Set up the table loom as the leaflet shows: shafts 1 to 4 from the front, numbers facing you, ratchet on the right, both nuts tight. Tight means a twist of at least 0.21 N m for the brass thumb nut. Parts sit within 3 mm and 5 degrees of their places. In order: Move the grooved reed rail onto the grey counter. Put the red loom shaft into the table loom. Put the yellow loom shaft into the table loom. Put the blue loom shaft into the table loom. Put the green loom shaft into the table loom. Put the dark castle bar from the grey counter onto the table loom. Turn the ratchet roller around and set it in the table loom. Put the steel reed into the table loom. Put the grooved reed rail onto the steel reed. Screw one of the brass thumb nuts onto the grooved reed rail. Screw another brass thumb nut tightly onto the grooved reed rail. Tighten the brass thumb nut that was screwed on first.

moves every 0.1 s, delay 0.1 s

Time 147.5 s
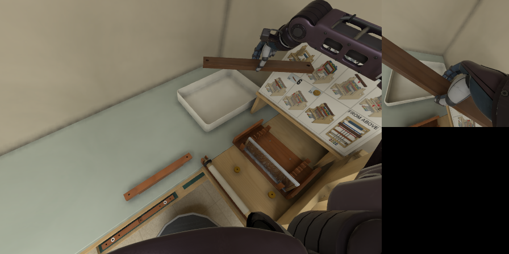C556 R555582373483599501506500600039t512512605i520564606m505564605r492535547l482535543e598542292 E490556

B495506413
B495505415
B495505415
B495506417
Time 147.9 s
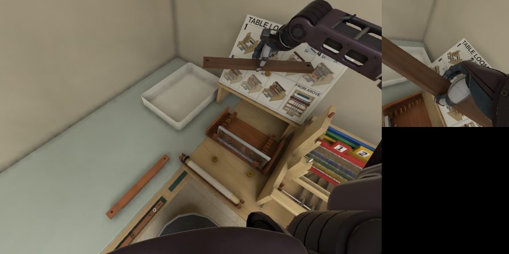C556 R555582373483598501506500600039t512512605i520564605m505564605r492535547l482535543e598542292 E490556

B495506420
B495505423
B496504428
B496505431
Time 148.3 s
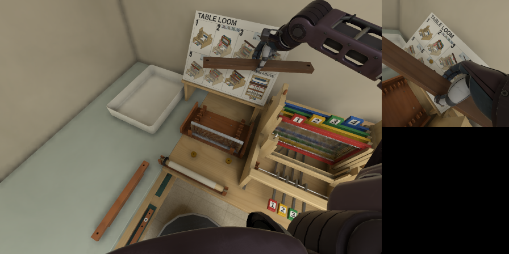C556 R555582373483598501506500600039t512512605i520564606m505564605r492535547l482535543e600542289 E490556

B496505435
B496504441
B497503446
B497503452
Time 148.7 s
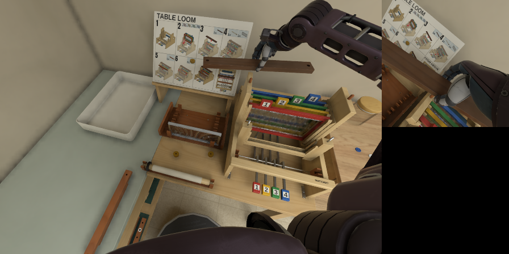C556 R555582373483598501506500600039t512512605i520564606m505564605r492535547l482535543e598542292 E490556

B497503457
B498502464
B498502470
B499502477
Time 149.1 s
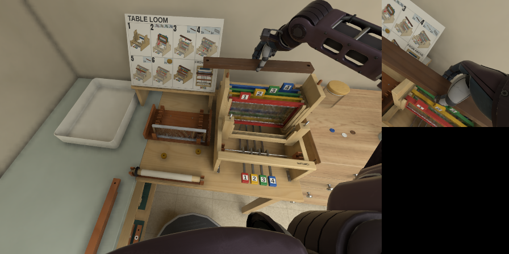C556 R555582373483598501506500600039t512512605i520564606m505564605r492535547l482535543e598542292 E490556

B499501484
B500500490
hold
hold
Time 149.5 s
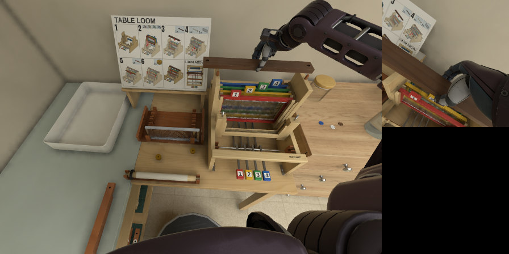C556 R555582373483599501506500600039t512512605i520564606m505564605r492535547l482535543e598542292 E490556

hold
hold
hold
hold
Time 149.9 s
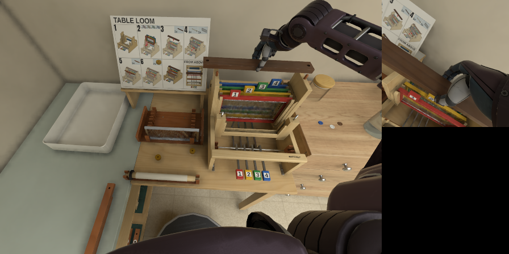C556 R555582373483599501506500600039t512512605i520564606m505564605r492535547l482535543e598542292 E490556

R509503505
R520508512501500499500
R526513516502499499500
R524516515502499499500
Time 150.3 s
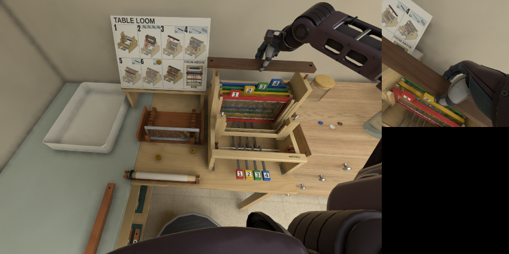C556 R561584377483599502506499600039t512512605i520564606m505564605r492535547l482535543e598543292 E490556

R516515510t502516497m500492497r499501499
R507512504
R501507500
R499504498
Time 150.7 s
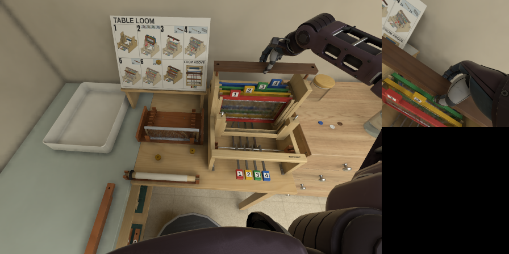C556 R566590381484599503505498600039t513512604i520564605m505564605r491536547l482535543e597546293 E490556

R499501498
hold
hold
hold
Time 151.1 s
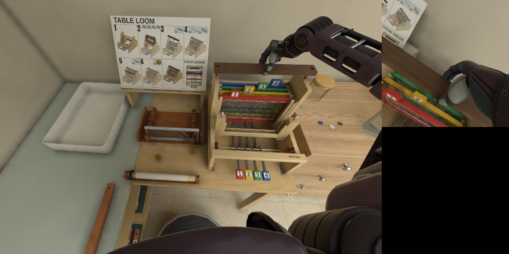C556 R566591381484599503505498600039t513512604i520564605m505564605r491536547l482535543e597546293 E490556

R500502500
R501506502
R501507501501500501500
R500504499
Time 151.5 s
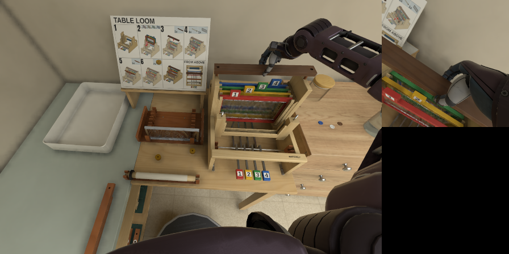C556 R567593381484599503505498600039t513512604i520564605m505564605r491536547l482535543e597547293 E490556

R499501496
R499500496
R499500496
R499501496
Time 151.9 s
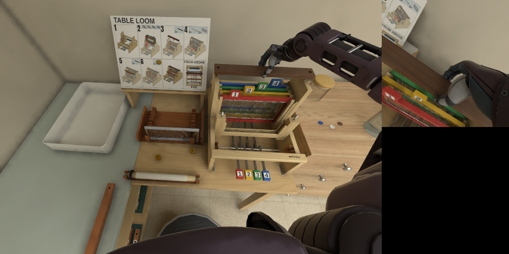C556 R567594381483598504505497600039t513512604i520564605m505564605r491536547l482535543e598547293 E490556

R499501498t500516497m500493498
R499501500
R499502501
R500502502
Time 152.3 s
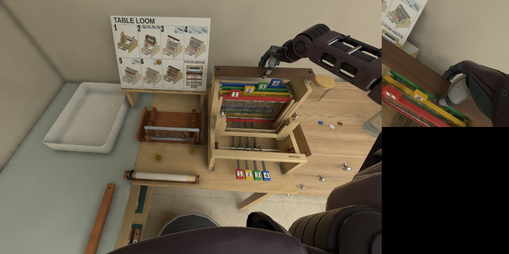C556 R567595381483598504505497600039t513512604i520564606m506564605r491536547l482535543e598548293 E490556

R500501500
R499501498
hold
hold
